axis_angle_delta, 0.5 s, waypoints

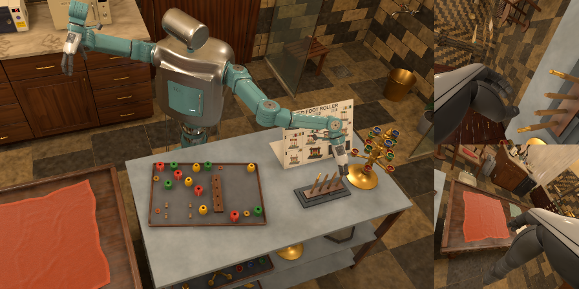R 445 -363 1315, 0 0 -100, 100 0 0, 96, tips 15 -12 123, 21 106 124, 4 106 125. L 292 828 1028, -18 34 -92, -87 -49 -1, 28, tips 15 -25 124, 24 -68 126, 7 -68 125. Base. Camera 1449 569 2281, -64 -18 -75, -35 94 7

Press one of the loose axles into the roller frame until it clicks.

right position: 0.0 0.0 0.0
left position: -2.8 -0.6 -1.0; rotation: -0.75 -0.50 0.43 24.6; gripper: 2.8; thumb: 0.0 0.0 0.0; middle: 0.0 0.1 0.0
